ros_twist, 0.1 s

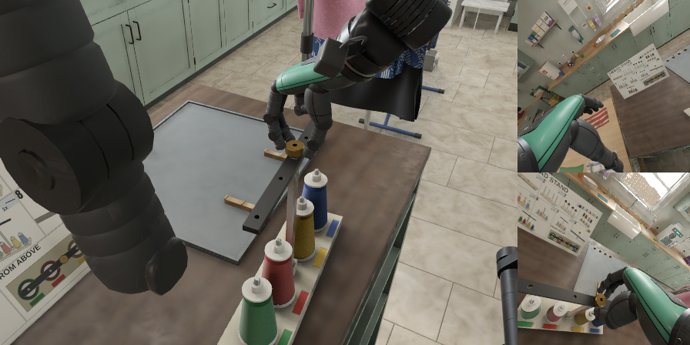R 436 69 282, 2 3 -100, 93 -36 1, 23, tips 15 28 124, 24 67 125, 6 65 125, -10 43 56, -22 41 51. L 416 503 564, 0 1 -100, -100 0 0, 96, tips 15 12 123, 21 -106 124, 4 -106 125, -13 -107 122, -28 -104 102. Base. Camera 316 548 621, 27 -74 -62, -94 -34 -1

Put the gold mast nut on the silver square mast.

right_twist: {linear: {x: 0.001, y: -0.004, z: 0.015}, angular: {x: 0.03, y: -0.03, z: 1.86}}
right_gripper: {position: 0.030}
right_thumb: {thumb_x: 0.000, thumb_y: 0.000, thumb_z: 0.000}
right_index: {index_x: 0.000, index_y: 0.000, index_z: 0.000}
right_middle: {middle_x: 0.000, middle_y: 0.000, middle_z: 0.000}
right_ring: {ring_x: 0.000, ring_y: -0.006, ring_z: 0.026}
right_little: {little_x: 0.000, little_y: -0.001, little_z: 0.011}
left_twist: {linear: {x: 0.000, y: 0.000, z: 0.000}, angular: {x: 0.00, y: 0.00, z: 0.00}}
left_gripper: {position: 0.096}
left_thumb: {thumb_x: 0.000, thumb_y: 0.000, thumb_z: 0.000}
left_index: {index_x: 0.000, index_y: 0.000, index_z: 0.000}
left_middle: {middle_x: 0.000, middle_y: 0.000, middle_z: 0.000}
left_ring: {ring_x: 0.000, ring_y: 0.000, ring_z: 0.000}
left_little: {little_x: 0.000, little_y: 0.000, little_z: 0.000}
cmd_vel: {linear: {x: 0.000, y: 0.000}, angular: {z: 0.00}}
